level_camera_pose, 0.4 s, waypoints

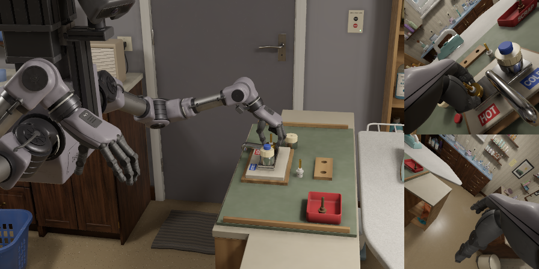R -211 511 1013, 0 100 0, 98 0 -21, 96, tips 15 -12 123, 26 105 124, 5 106 125, -16 106 122, -40 102 103. L 213 852 1865, 0 100 0, -94 0 35, 28, tips 17 -26 124, 23 -71 125, 5 -67 125, -12 -43 56, -28 -40 51. Base. Camera 927, -2 40 92, 100 4 0
R447628503500600500598500479096t500500500i500500500m500500500r500500500l500500500 L553713716500600500406500535028t500500500i500500500m500500500r500500500l500500500 B500500500

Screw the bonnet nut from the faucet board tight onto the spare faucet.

L553713716500600501404500529014t499485494i499509498m500507498
